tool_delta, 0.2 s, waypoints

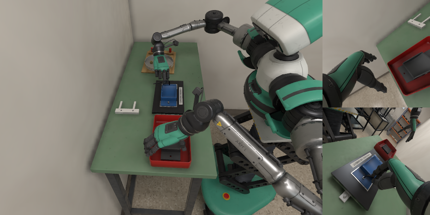R 7 624 829, 1 99 -12, 23 -12 -96, 0, tips 15 39 124, 24 53 126, 6 54 125, -10 43 56, -22 42 51. L 8 527 344, 0 100 0, 100 0 -8, 96, tips 15 10 124, 21 -102 125, 4 -104 125, -12 -104 121, -28 -102 104. Base. Camera 695, -1 71 71, 100 2 0

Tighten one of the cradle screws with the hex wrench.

R501497500500499513500t504516494i498492497m500492496r500500499l500500501 L500500500t500501500i500499500m500501500r500500500l500498500 B500500500
